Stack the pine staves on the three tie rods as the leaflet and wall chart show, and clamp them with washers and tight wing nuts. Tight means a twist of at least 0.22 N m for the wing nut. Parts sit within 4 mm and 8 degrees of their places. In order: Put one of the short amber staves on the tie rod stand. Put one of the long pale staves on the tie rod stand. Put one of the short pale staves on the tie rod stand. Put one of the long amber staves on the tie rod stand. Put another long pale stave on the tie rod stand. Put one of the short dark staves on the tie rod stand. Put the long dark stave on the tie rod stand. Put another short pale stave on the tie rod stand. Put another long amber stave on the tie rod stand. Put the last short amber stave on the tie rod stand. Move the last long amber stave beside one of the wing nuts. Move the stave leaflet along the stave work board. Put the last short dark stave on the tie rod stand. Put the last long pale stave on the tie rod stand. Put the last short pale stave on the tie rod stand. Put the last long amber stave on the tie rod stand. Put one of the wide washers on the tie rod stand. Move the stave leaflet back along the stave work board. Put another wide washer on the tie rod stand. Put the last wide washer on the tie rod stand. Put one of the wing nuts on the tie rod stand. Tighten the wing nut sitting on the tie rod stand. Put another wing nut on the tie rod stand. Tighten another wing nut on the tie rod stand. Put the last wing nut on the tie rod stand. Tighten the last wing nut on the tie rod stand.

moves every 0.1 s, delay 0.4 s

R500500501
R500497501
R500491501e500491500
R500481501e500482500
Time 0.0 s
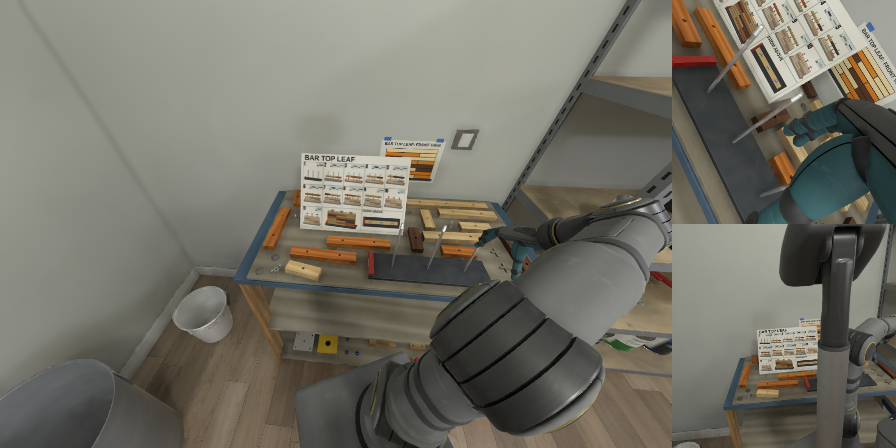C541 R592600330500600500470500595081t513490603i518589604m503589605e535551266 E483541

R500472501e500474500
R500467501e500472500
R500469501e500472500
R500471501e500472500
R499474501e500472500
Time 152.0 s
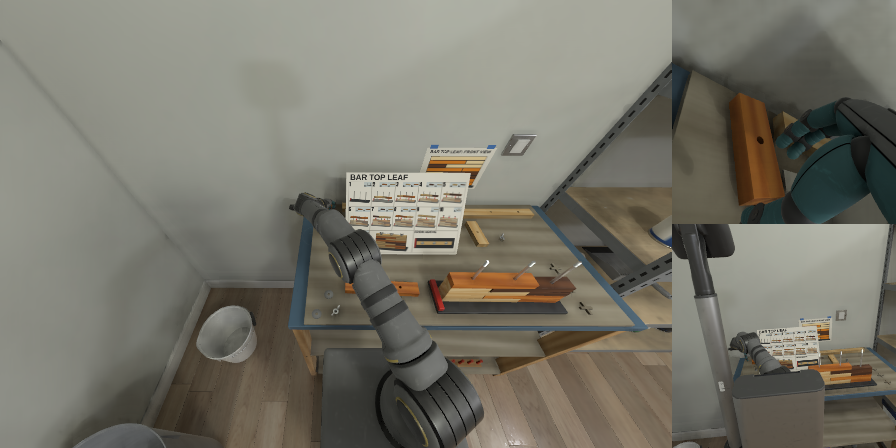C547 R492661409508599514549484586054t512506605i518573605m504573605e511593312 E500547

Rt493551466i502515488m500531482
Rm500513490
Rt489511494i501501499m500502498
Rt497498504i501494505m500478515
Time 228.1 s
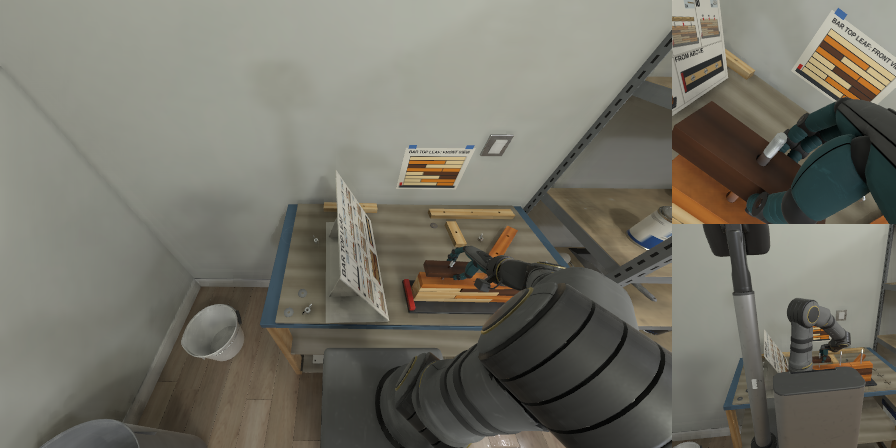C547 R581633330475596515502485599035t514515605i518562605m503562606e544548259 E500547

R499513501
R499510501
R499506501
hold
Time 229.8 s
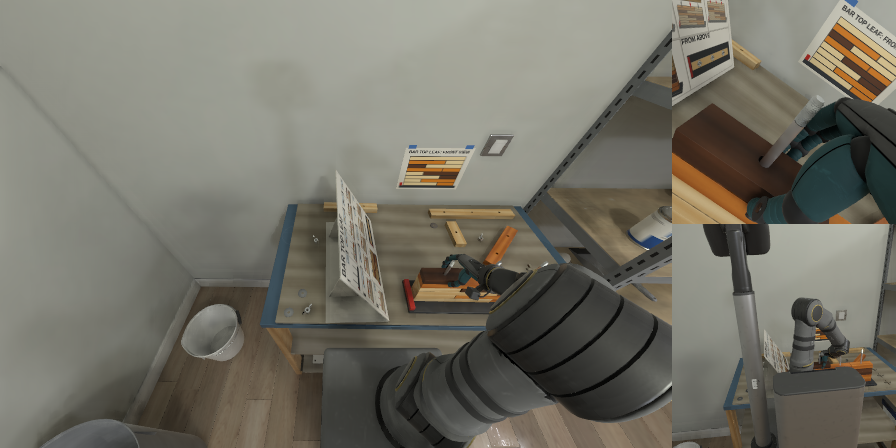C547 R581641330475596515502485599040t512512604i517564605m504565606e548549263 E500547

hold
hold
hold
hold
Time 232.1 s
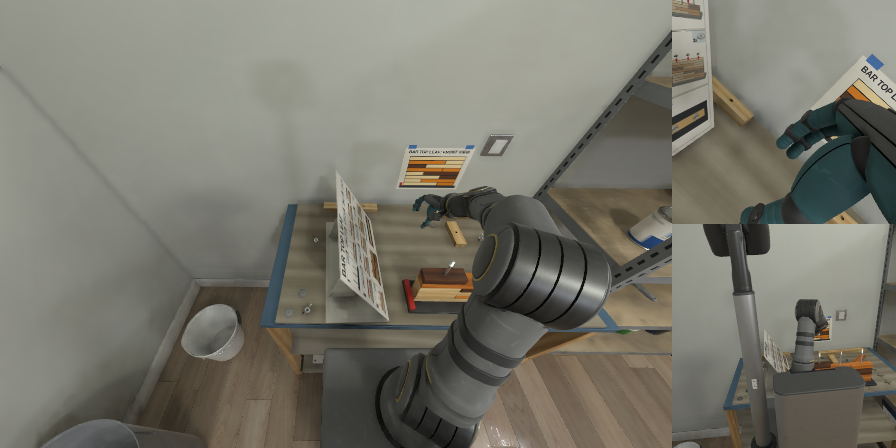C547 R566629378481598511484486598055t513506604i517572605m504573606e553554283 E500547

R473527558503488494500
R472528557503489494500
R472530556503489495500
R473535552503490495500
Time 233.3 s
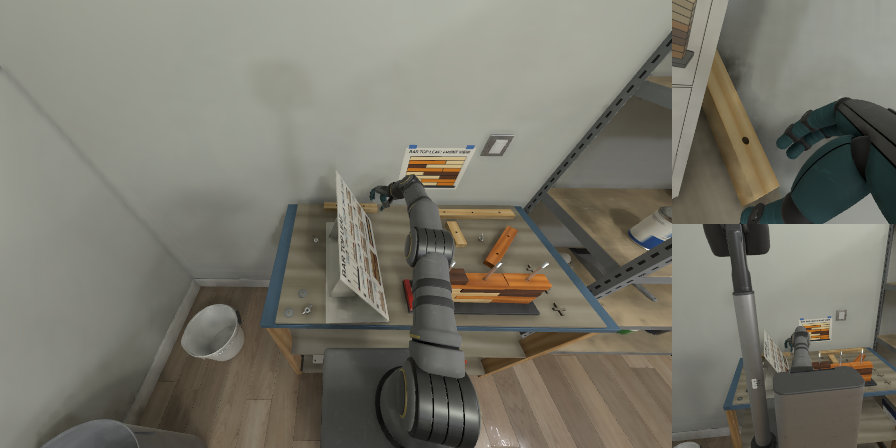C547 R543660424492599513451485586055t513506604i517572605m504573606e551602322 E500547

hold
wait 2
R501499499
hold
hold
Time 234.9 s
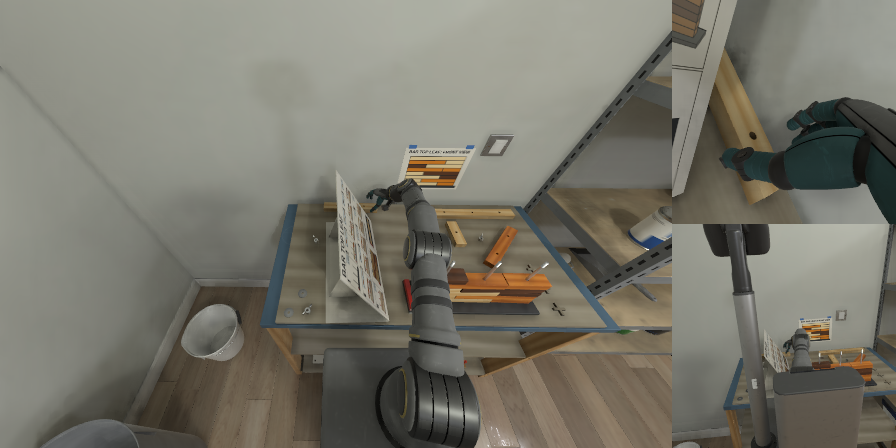C547 R543662425492599514451484586051t555535597i520601597m503595605e552602322 E500547

Rt496494509i502493506m500459519
Rt491487514i502484512m500419501
Rt483483513i501480513m501419466
Rt481487508i501485509m501448451
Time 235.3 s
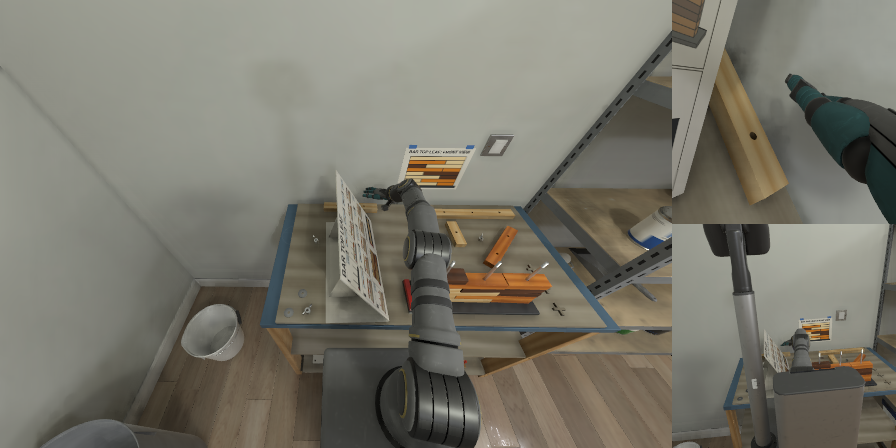C547 R543662425492599514451485586024t550586563i522617585m504626588e552602322 E500547

Rt488491504m501484465
Rt495496500i500494503m500498487
Rt499498500m500500494
R500501499m500501495
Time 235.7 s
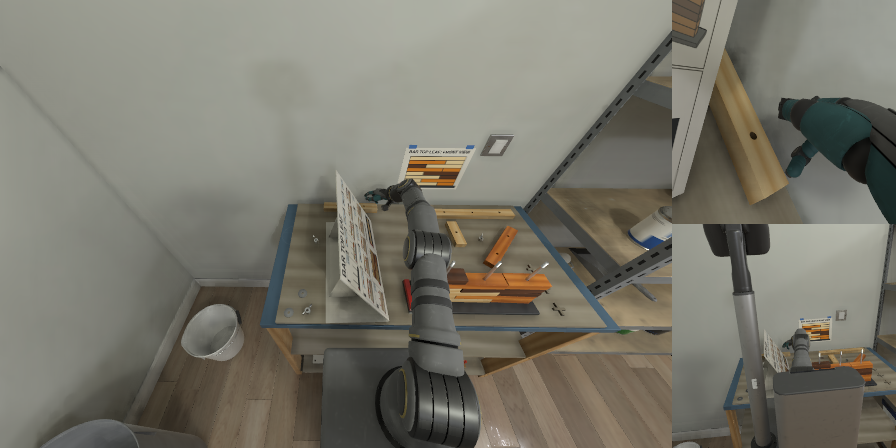C547 R543662425492599513451485586000t533570579i524598599m505535570e552602322 E500547

R497509497t500499500
R493518495
R494525495
R496526497
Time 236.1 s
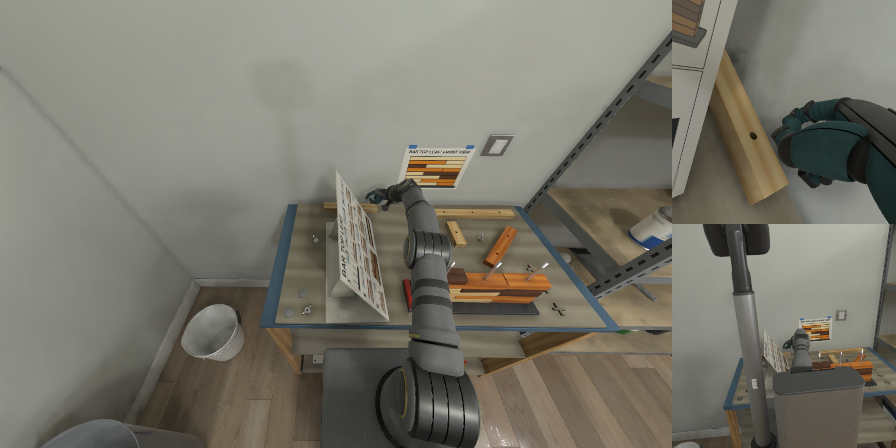C547 R543662425492599513451485586000t528567579i524593602m505533556e552602322 E500547

R499521499t499500500
R500514500
R500507500
hold
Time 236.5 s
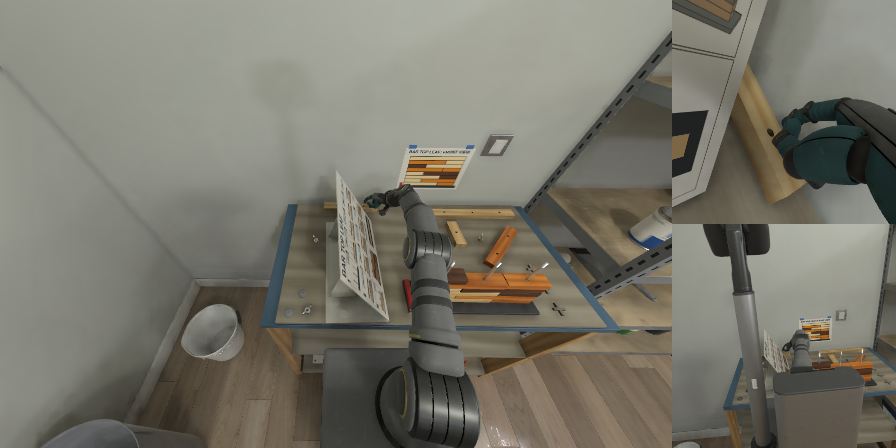C547 R541668423492599513451485586000t528566579i524592602m505534554e551602322 E500547

hold
hold
R502501498i500497501
R505500496
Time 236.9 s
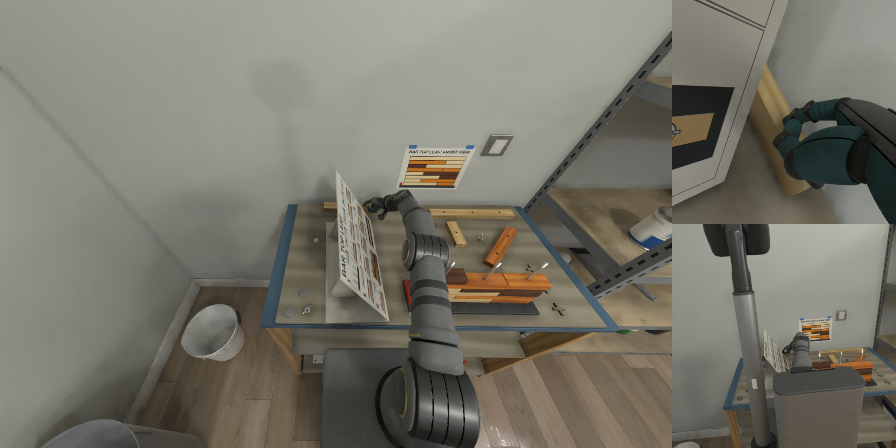C547 R541672424492599514451484586000t527566579i524594601m505534554e552606322 E500547

R510500493i500496501
R515500491
R520500488i499495502
R524500485
R527500483
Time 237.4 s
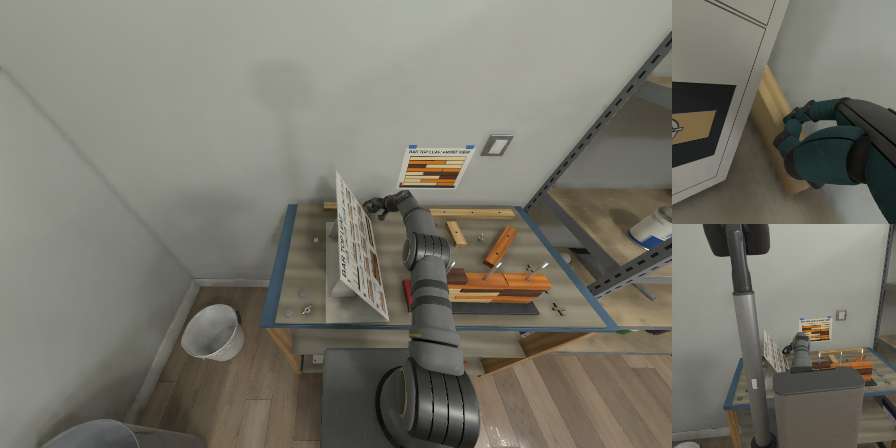C547 R542672423492599514451484586000t527566579i525595601m505534554e553604322 E500547

R530500481i499495502
R532501480
R534501479
R535501478
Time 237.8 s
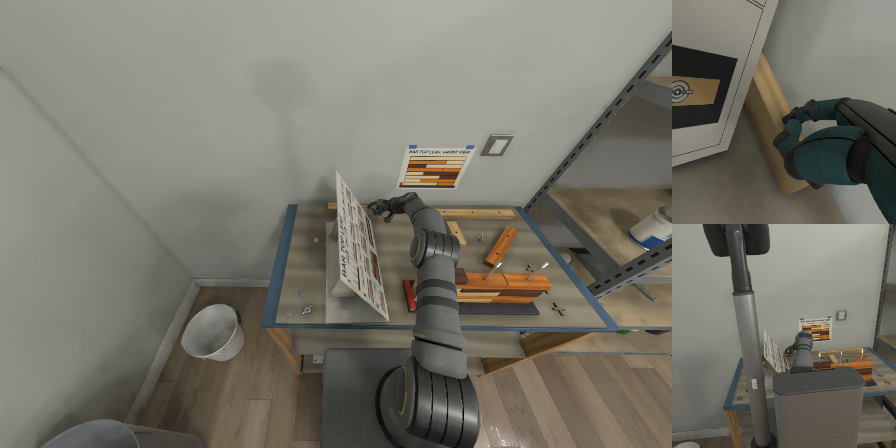C547 R547672420492599514451484586000t527566579i525594601m505534554e556600321 E500547

R535501478i499495502
R534501479i499495502
R533501480e513492490
R530501481
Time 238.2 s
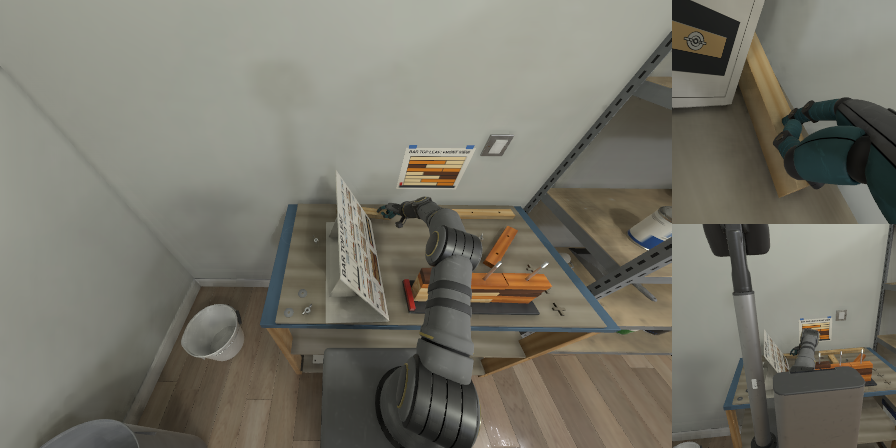C547 R559672413492599514451484586000t527566579i525593602m505534554e565594316 E500547

R528501483
R525501485
R521501487
R516501490
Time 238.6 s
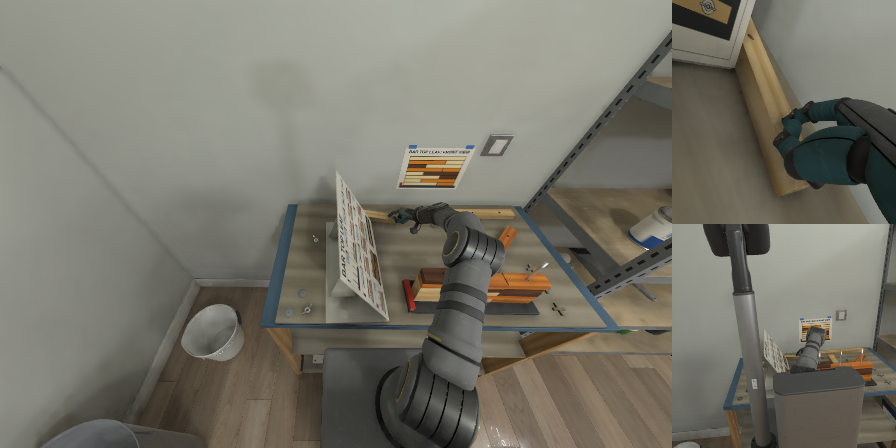C547 R568672407492599514451484586000t527566579i524593602m505534554e569592313 E500547

R511500493i499495501
R506498496
R503495498i499495501
R501488500
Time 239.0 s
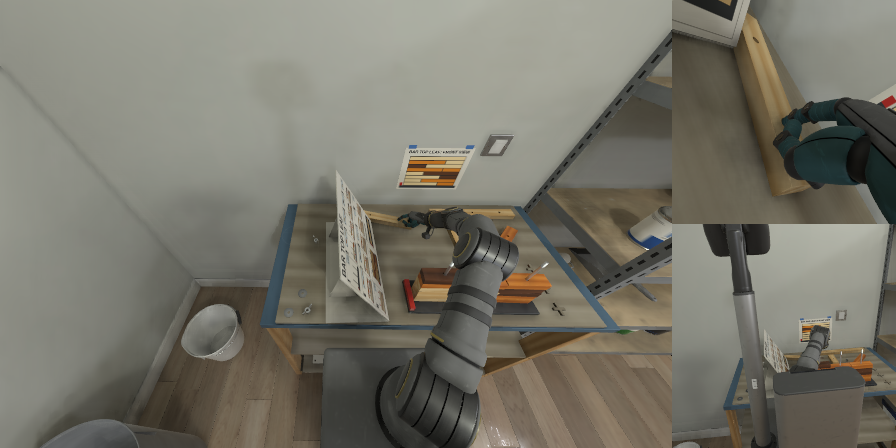C547 R577672402492599514451484586000t527566579i524593602m505534554e573590311 E500547

R500481501
R500476501i500502500
R500475500i501504499
R500482500
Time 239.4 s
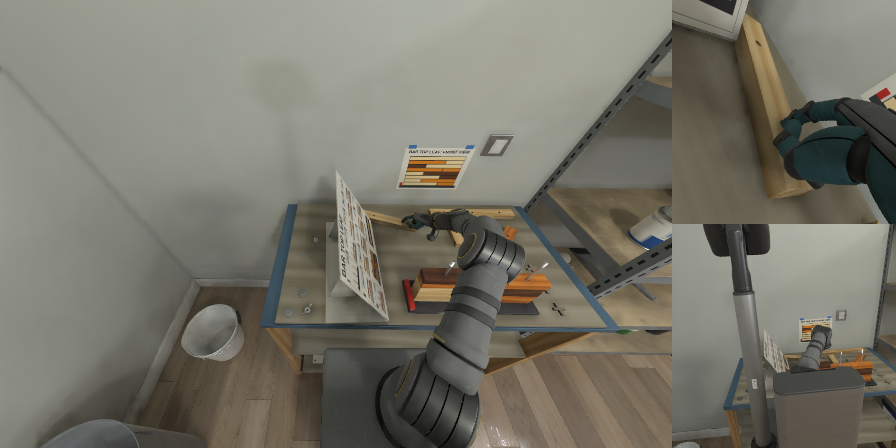C547 R580671400492599514451484586000t527566579i524590602m505534554e574590309 E500547

R500490500
R500497500
hold
hold
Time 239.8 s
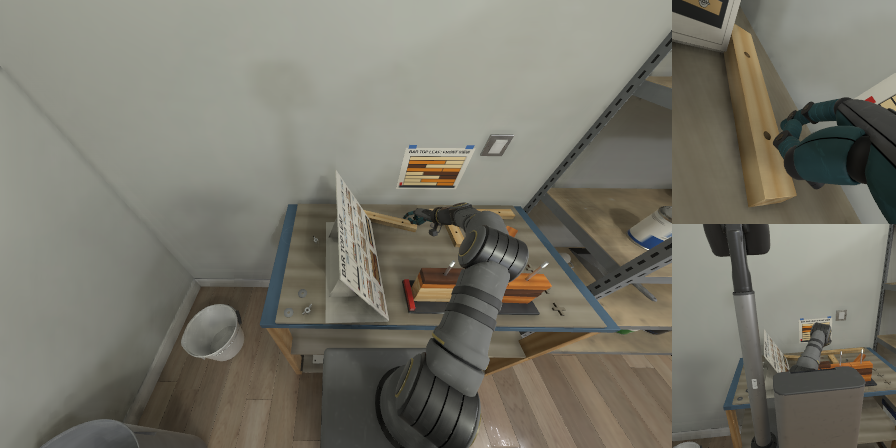C547 R580664400492599514451484586000t527566579i524591602m505534554e572585308 E500547

hold
Rt500494507i499500501m500499504
Rt498476521i497499502m500500520
Rt492452527i495498502m499522545
Rt489434518i494497502m499550547
Rt488446506m499549531
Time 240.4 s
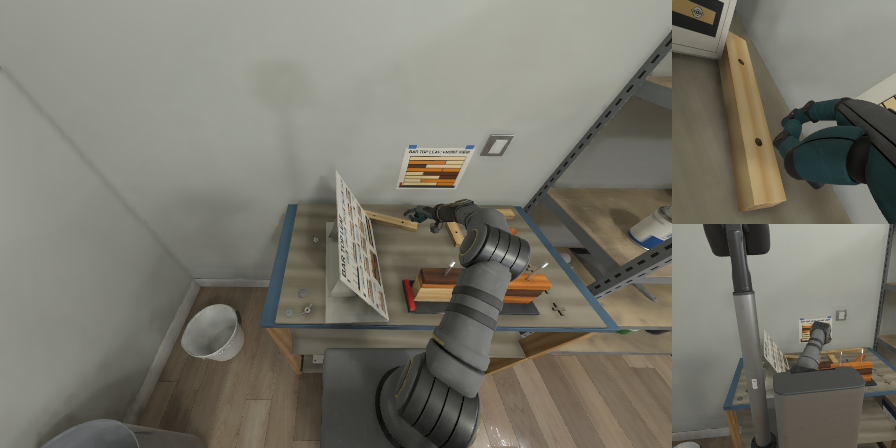C547 R580662400492599513451485586000t527566579i524592602m505534554e572585308 E500547

Rt491465497m500533509
Rm500518499
Rt498493498
hold
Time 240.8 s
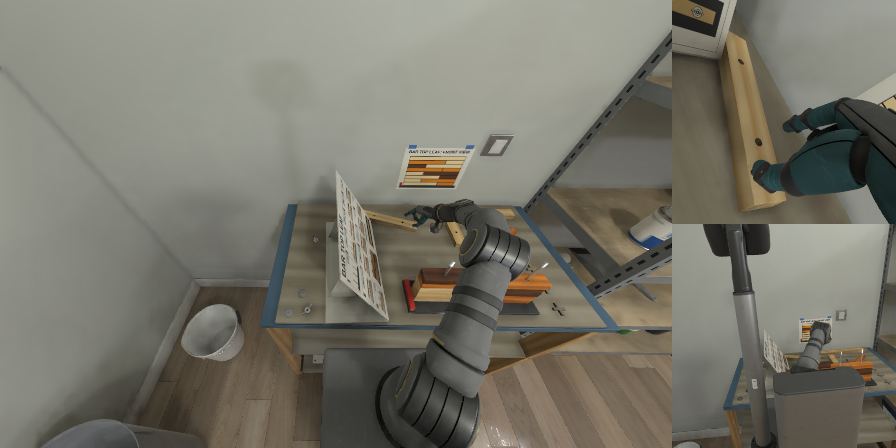C547 R580662400492599513451484586033t521525606i520591604m504550597e572585308 E500547

R500497500t500503501i500494501m500497500
R499486500500503500500t500509501i500488501m500490500
R498472500499506500500t500511501i500485501m500488500
R495456500498511499500t500512500i500494500m500488500
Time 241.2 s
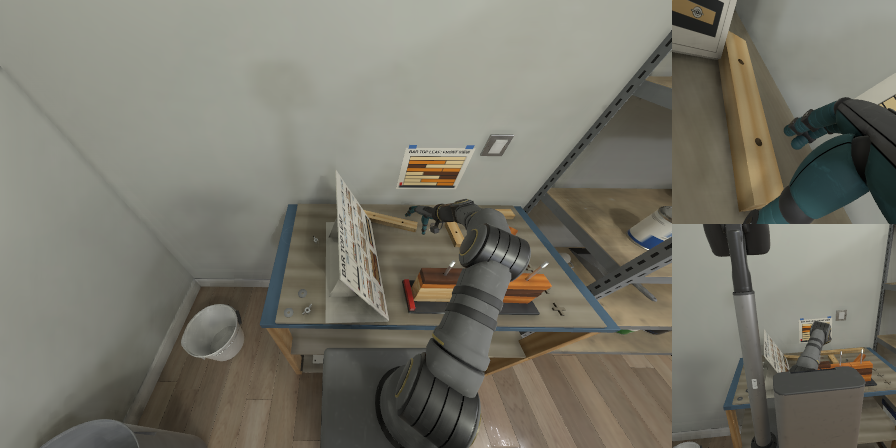C547 R580662400492599514451484586081t513491604i517589604m504587605e572585308 E500547

R492445500497516499500t500505500i500495500m500495500
R484439502496519499500t500504500m500496500
R478440505496522499500t500503500m500499500
R470450514496522499500t500510500i500494500m500496500
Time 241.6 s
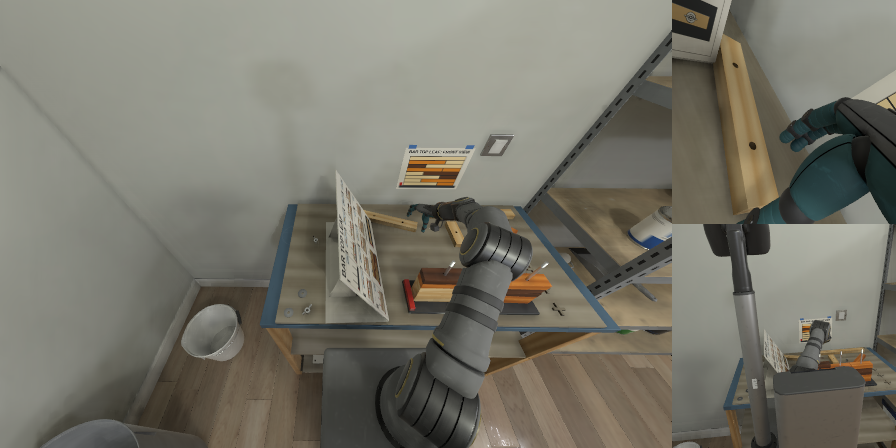C547 R579657400493599513454485588065t513499605i517576605m504579605e570580306 E500547

R463463524496523499500t500501500i500499500m500499500
R460484532496523499500t500508500i500494500m500496500
R460503535496523499500t500497500i500502500m500501500
R467527530496523500500m500501500
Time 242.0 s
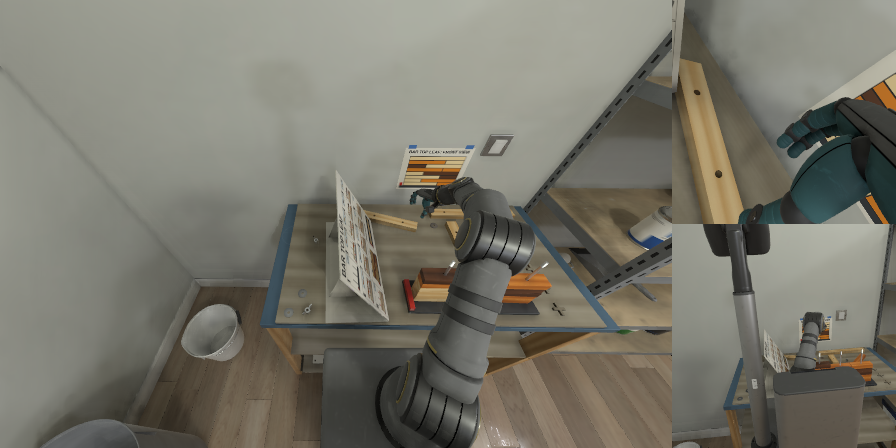C547 R574638401497599510475489596056t513505605i517573605m504574605e558568302 E500547

R475546522496523500500
R485559514496522500500
R492563508497520500500
R496558504498515500500
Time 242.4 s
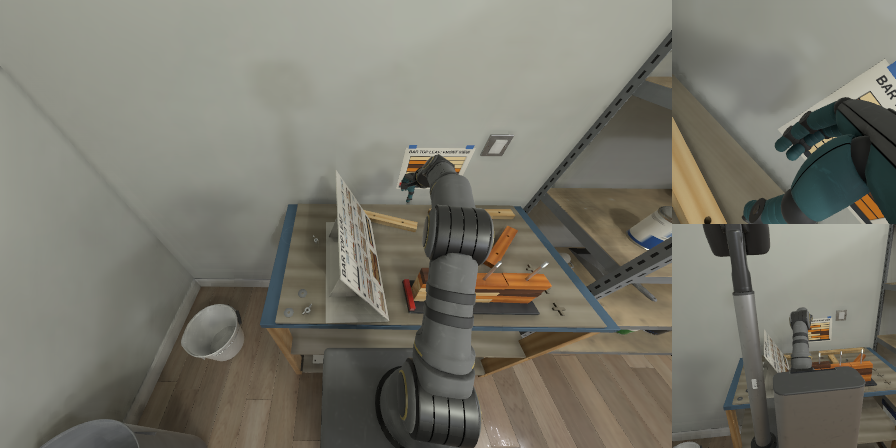C547 R562633410500600506500494600049t513509605i517570605m504572605e544572309 E500547

R499548501499510500500
R500531500499505500500
hold
hold
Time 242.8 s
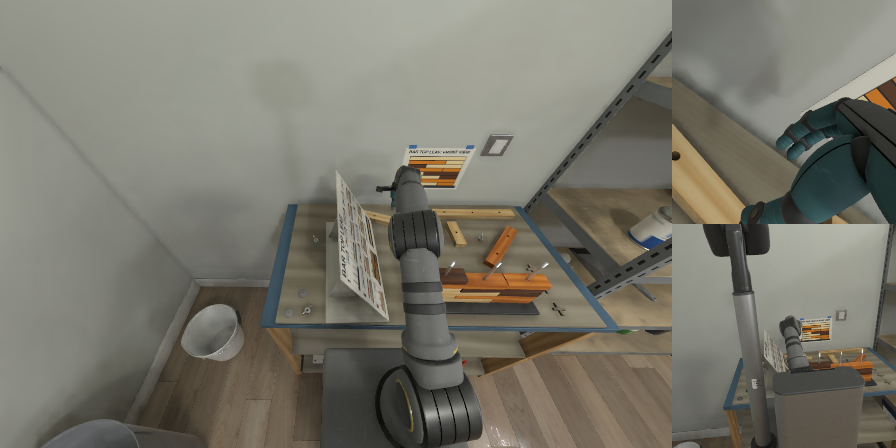C547 R557649415500600501522499597053t513506605i517572605m504573605e537581314 E500547

hold
hold
R501507499500501500500
R501515498
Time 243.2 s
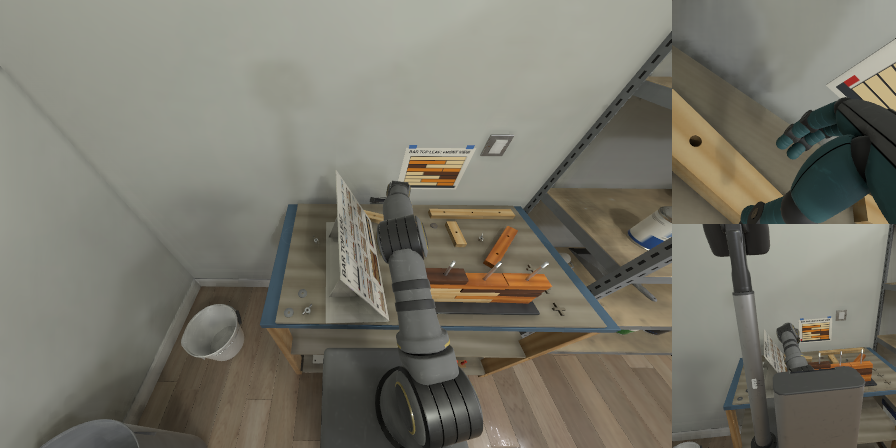C547 R556662415500600500531500595054t513506605i517572605m504573605e534588318 E500547

R501522497
R501524498500501501500
R501522499
R501519500
R500512500501500500500
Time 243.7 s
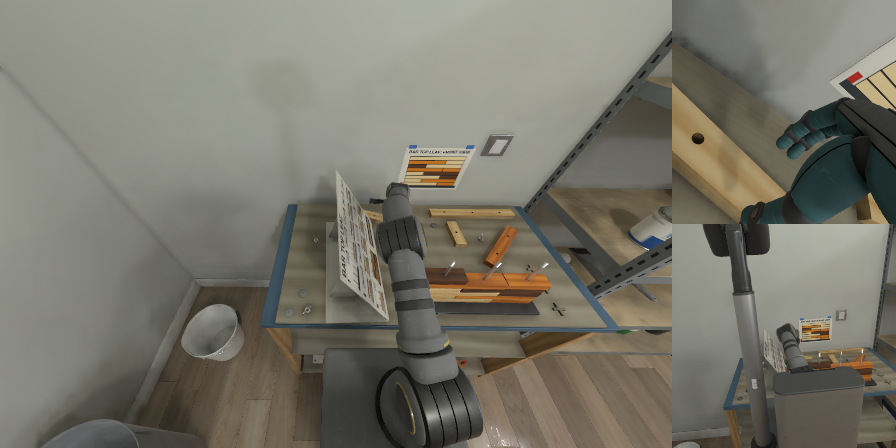C547 R556665415500600500532500595054t513506605i517572605m504573605e534589318 E500547

hold
hold
hold
Rt500502500i500497500m500497500
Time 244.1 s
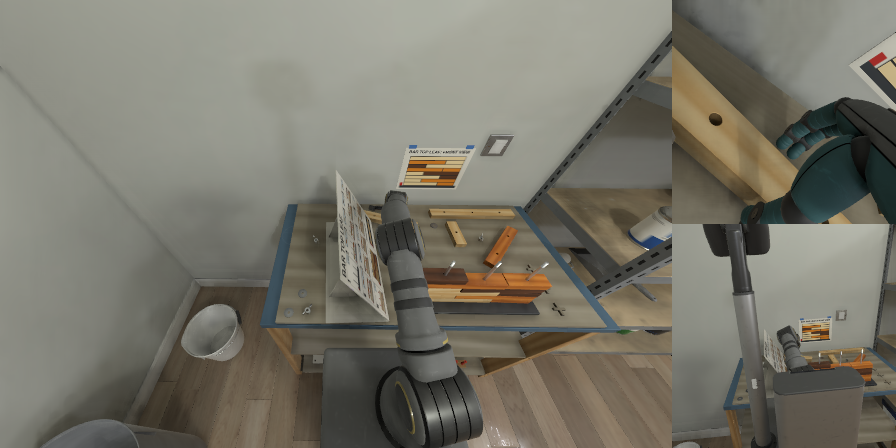C547 R556671414500600500532500595054t513506605i517572605m504573605e534592319 E500547

Rt500507500i500492500m500492500
Rt500511500i500488500m500488500
Rt500510500i500488500m500488500
Rt500510500i500489500m500488500
Rt500503499i500498499m500500499
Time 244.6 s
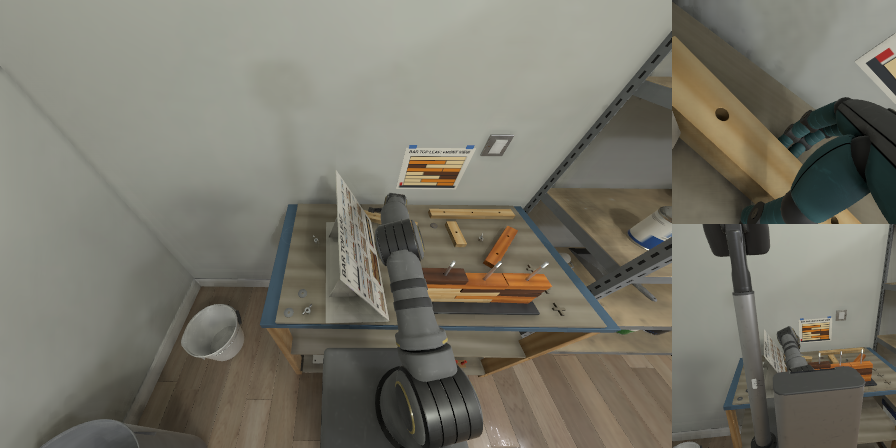C547 R556673414500600500532500595052t513507605i517571605m504571605e534592319 E500547

Rt501513497i500494498m500499498
Rt501522494i500489496m500497497
R501499500t501522495i500487497m500494498
R501496500t501522495i500484496m500491498
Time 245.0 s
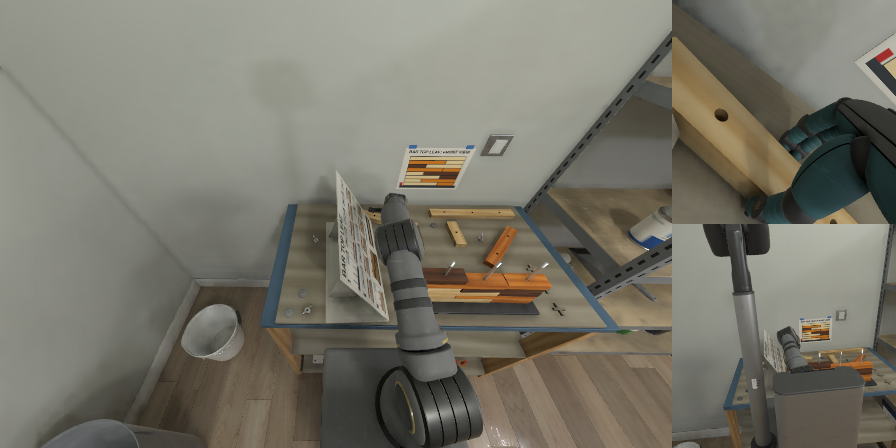C547 R556673414500600500532500595036t513513605i517562606m504562606e534592319 E500547

R501491500
R500485500
R500481500m500492498
R500477500
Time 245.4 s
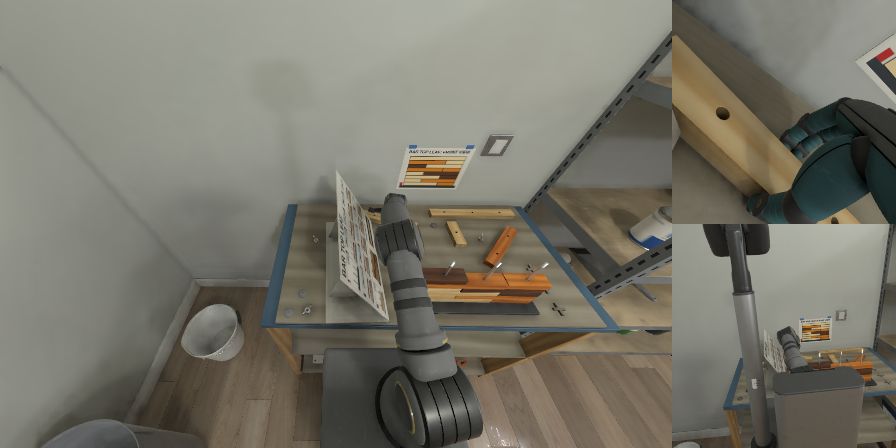C547 R556673414500600500532500595035t513515604i518563605m503563605e534592319 E500547

R501477499
R501483499
hold
hold
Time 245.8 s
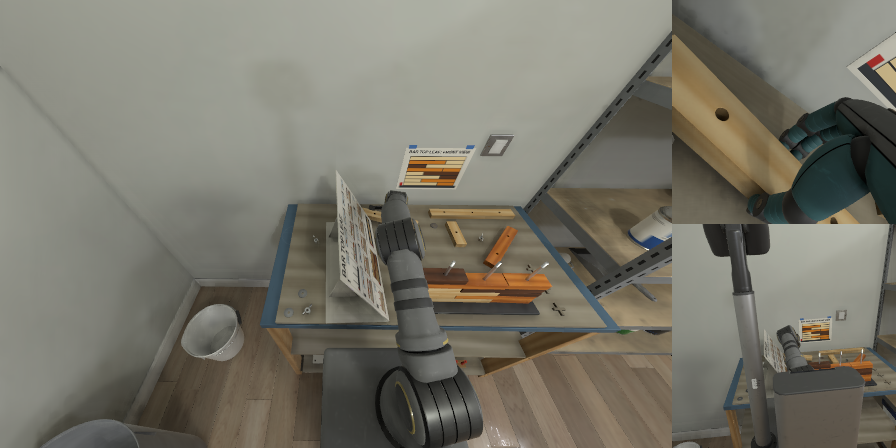C547 R556669414500600501532500595035t513515604i518562605m503562605e534590319 E500547

hold
R506487497
R513475493
R528465486e510475488
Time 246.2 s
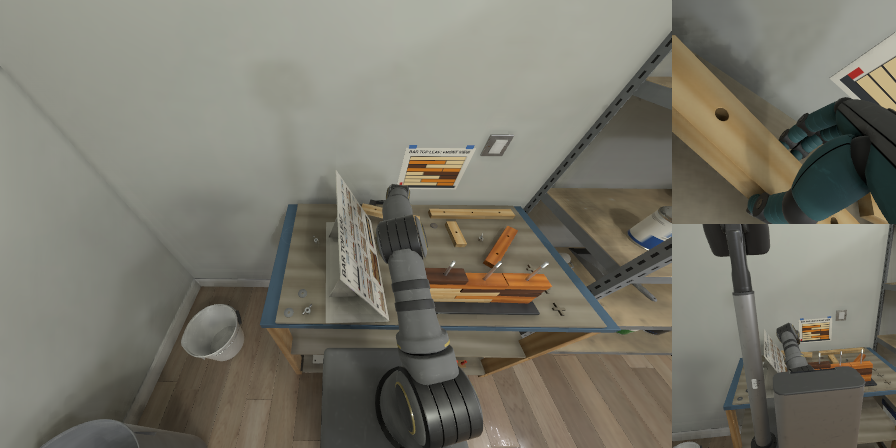C547 R556663414500600500532500595035t513515604i518562605m503562605e534587317 E500547

R540465479500499500500
R551467473499497500500
R554471468499495500500
R554473464499494500500
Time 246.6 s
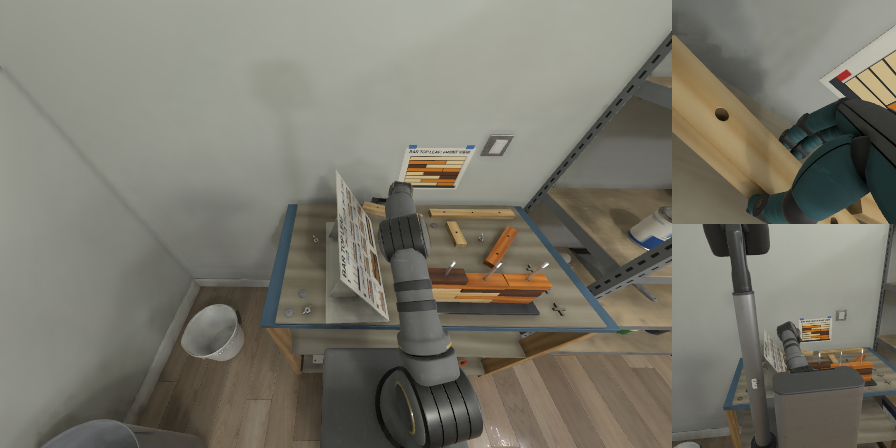C547 R560657412500600501532500595035t513515604i518562605m503562605e535583315 E500547

R551474460500493500500
R548474456500493500500
R545474452500493500500
R541475449500492500500
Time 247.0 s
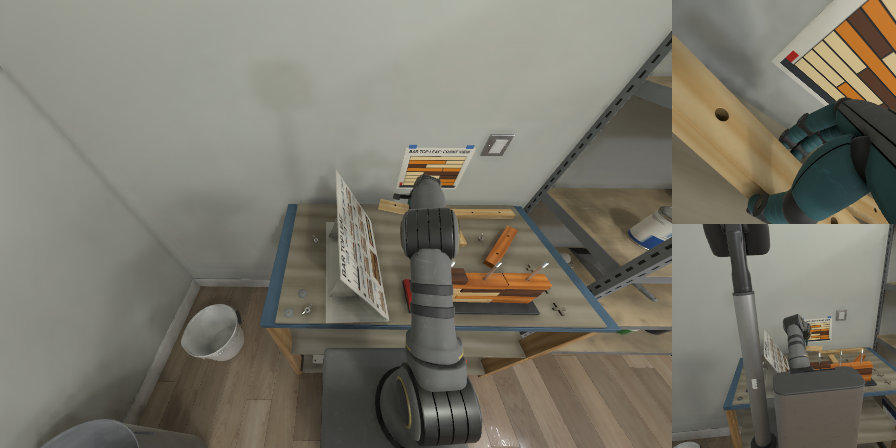C547 R577647403500600500528500596035t513515604i518562605m503562605e545573309 E500547

R538475447500492500500
R536475446499492500500
R535474445499492500500
R533474444499492500500
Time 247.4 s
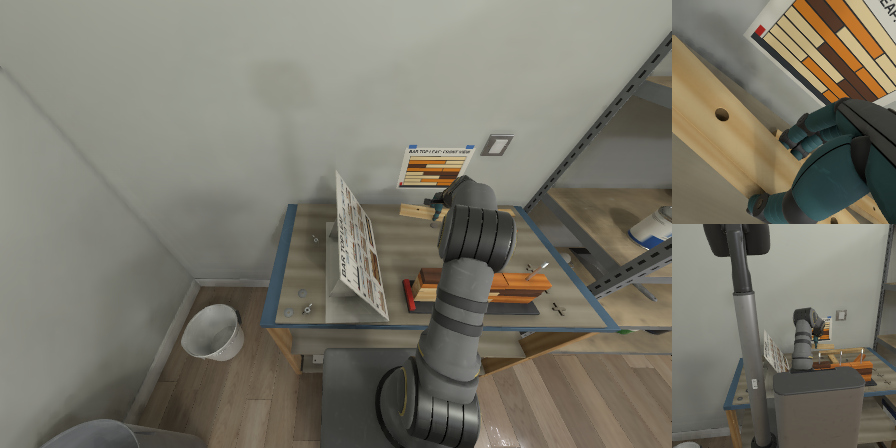C547 R592639388500600501520499598035t513515604i518562605m503562605e554563297 E500547

R532475443500493500500
R531475442500493500500
R531476442499494500500t503522495
R531475442499495501500
